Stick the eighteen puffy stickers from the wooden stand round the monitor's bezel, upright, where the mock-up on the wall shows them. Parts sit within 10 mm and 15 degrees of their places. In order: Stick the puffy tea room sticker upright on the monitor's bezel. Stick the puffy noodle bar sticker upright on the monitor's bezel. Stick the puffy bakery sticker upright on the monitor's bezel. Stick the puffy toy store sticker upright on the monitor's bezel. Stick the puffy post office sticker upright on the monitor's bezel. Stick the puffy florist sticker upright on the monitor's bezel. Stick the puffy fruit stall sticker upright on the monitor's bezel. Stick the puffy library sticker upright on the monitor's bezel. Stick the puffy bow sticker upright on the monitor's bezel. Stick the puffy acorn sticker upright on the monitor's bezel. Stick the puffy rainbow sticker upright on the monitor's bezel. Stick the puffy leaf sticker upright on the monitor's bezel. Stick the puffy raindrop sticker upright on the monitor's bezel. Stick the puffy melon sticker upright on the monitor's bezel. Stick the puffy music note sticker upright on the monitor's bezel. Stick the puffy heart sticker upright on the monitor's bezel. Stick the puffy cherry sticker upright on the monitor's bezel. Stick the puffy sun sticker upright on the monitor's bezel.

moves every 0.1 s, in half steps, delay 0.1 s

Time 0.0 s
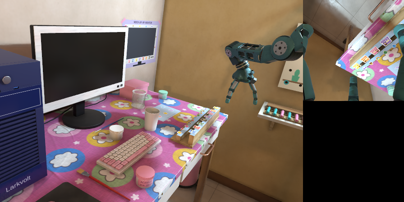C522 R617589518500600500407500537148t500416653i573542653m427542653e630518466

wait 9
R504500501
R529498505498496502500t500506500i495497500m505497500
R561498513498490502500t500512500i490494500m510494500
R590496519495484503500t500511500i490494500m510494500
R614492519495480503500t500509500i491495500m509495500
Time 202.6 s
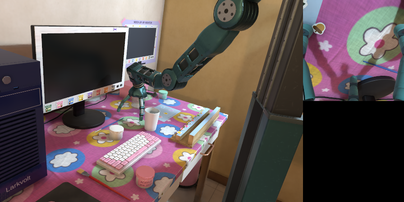C522 R489630530491599486449483416148t500416653i573542653m427542653e529562475

R493500484
R495502485t500499500
R495500485
hold
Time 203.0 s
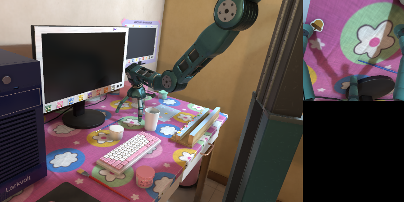C522 R488630527491599486449483416148t500415652i573542653m427542653e529564473

R498500498
hold
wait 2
R503500494
R504500489t500501500
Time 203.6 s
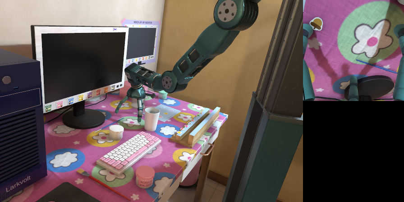C522 R488630527491599485448483416148t500415652i573542653m427542653e530564472

R505500485
R507502485
R507500485
R507500485
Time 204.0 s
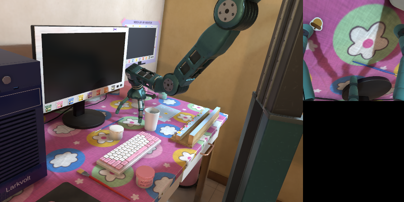C522 R489630524491599486449483416148t500416652i573542653m427542653e531566470

hold
hold
hold
R497498504
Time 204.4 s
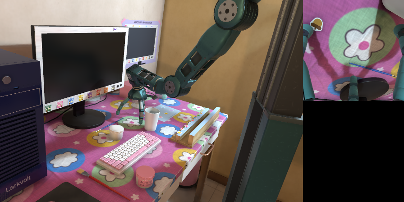C522 R490630522491599485449483416148t500416652i573542653m427542653e532567469

R497494507
R496482509
R496472511
R496460511
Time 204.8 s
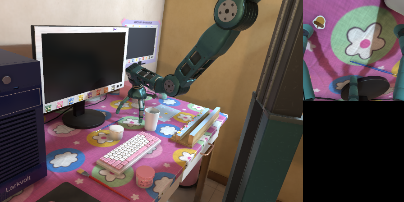C522 R489627524491598485449483416148t500416652i573542653m427542653e531566470

R496454511
R496468509
hold
R500500500
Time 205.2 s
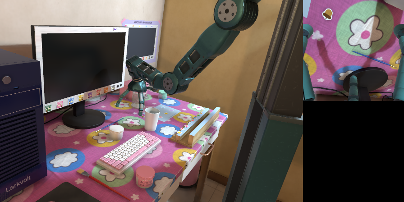C522 R488620526491598485449483416148t500416652i573542653m427542653e530564472

hold
R500498498500502500500t500503500i498499500m502499500
R504488501505514507500t500509500i493496500m507496500
R508476501508526514500t500512500i490494500m510494500
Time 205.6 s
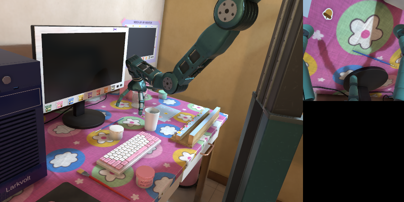C522 R488619526488598487445483418144t500420653i570540653m430540653e531565471

R516462503510538522500t500510500i491495499m509495499
R519452506509548528500t500507500i491495499m509495499
R520452512506554532500t500505500i490494500m509495500
R520454522502556535500t500505500i489494500m510494500
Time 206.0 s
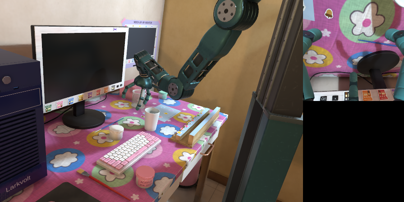C522 R491609528467594502425475439117t500432653i557533652m443533652e538569468

R517460530497556536500t500506500i489494500m510494500
R514464535495556536500t500507500i490494500m510494500
R509468538493556535500t500508500i489494500m510494500
R505472540491556535500t500508500i489494498m510494499
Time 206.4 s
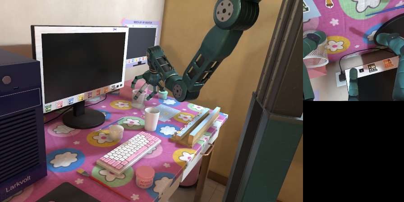C522 R494601535446582518416451475092t500440653i544526652m455526653e543570469

R501478541491556535500t500509500i490494493m510494494
R501482541489558537500t500509500i490494489m510494490
R503486537488558534500t500509500i489494487m511494486
R506490532484558532500t500512494i490494491m510494490
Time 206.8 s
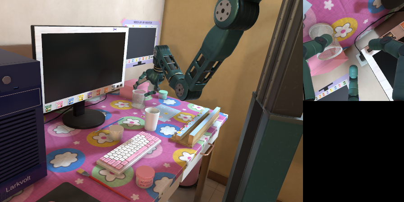C522 R494596545438569538430430514063t500451653i530517641m469518642e545570472

R510494524482558531500t500512489i491495495m510495494
R513496519482558531500t500511486i492496498m509495498
R516500513480558529500t500512489m505497499
R517502507477558526500t500510495i496498500m505497500
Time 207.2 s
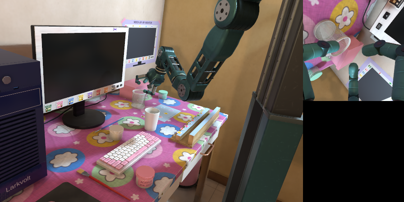C522 R497595549444562555462422549036t500467638i520512636m479512637e548571471

R514504501475558524500t500507498
R513506496474558522500t500505500
R512508492472560519500t500504500
R510508490470558517500
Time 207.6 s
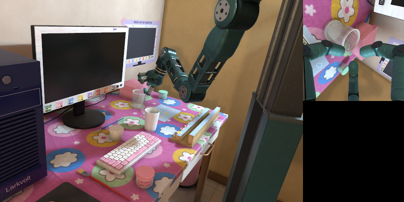C522 R500597549460566564502431572027t500476637i518510637m482510637e549572469

R505506487468558517500t500504498i496498497m504498497
R503504484467558514500t500502500i499500500m500500499
R501504482463558511500t500502498i497498498m503498498
R502504480461556511500t500501500i501501501m498501501
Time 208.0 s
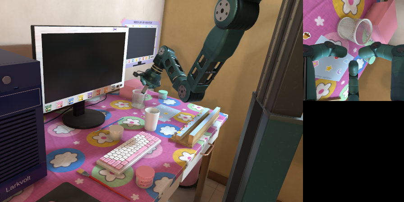C522 R501598545480578559542453577022t500479636i516509636m484509635e547571471

R502504476462554509500t500501501
R505504472460554507500t500500501
R507506473458554506500
R505510474456552506500
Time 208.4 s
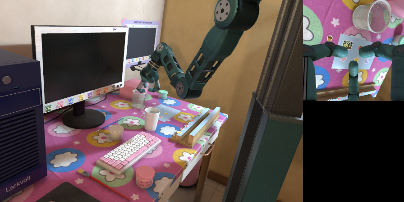C522 R503600539495592538574478564024t500480636i517510636m483510636e545569474

R500528480452550505500
R496548489453546503500
R493572497463536501500
R494590501473524501500
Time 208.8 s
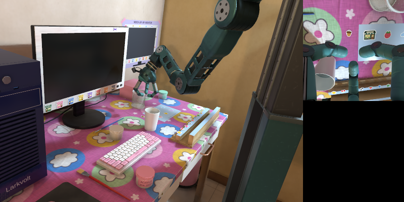C522 R502610536501600506592497540024t500480636i517510636m483510636e544565480

R498592502486512501500
R500584500
R500568498
R500550498
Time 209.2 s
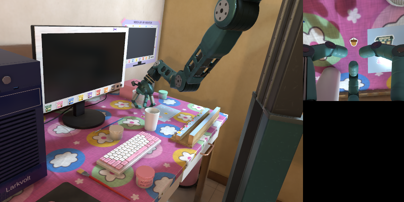C522 R502628535500600499594500535024t500480636i517510636m483510636e544564482

R500526500
hold
R500500500
hold
R500502500
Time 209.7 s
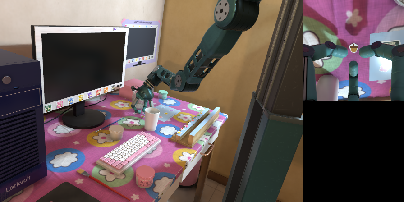C522 R502632535500600500594500535024t500480636i517510636m482510636e544564482

R500512500
R502520500
R502514500
hold
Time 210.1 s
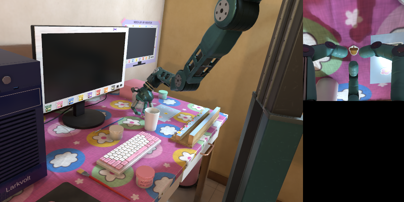C522 R502635535500600500594500535024t500480636i517510636m482510636e544564482

hold
R500508500
R500518500
R500516502
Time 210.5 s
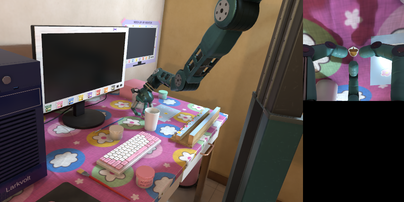C522 R502636535500600500594500535024t500480636i517510636m483510636e544563483

R500510502
hold
hold
R500498498
R500494498
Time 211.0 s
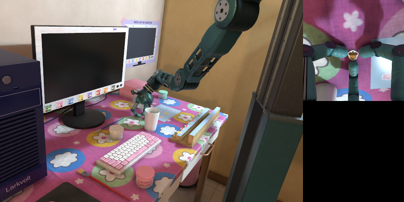C522 R502638536500600500594500535024t500480636i517510636m482510636e544563483

R500496500
R500502500
hold
hold
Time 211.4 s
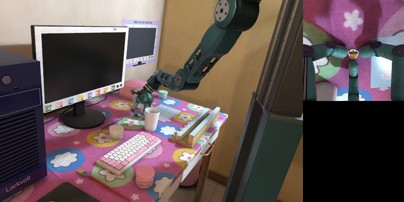C522 R502637536500600500594500535024t500480636i517510636m482510636e544563483

hold
Rt500505500i496498500m504498500
hold
Rt500505500i496498500m504498500
Rt500504500i496498500m504498500
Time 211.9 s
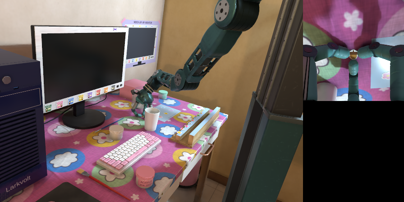C522 R502637536500600500594500535017t500484636i514508637m485509636e544563483

Rt500500499i498499499m502499499
R500502500t500501498i497498497m503498497
hold
Rt500501499m502499498
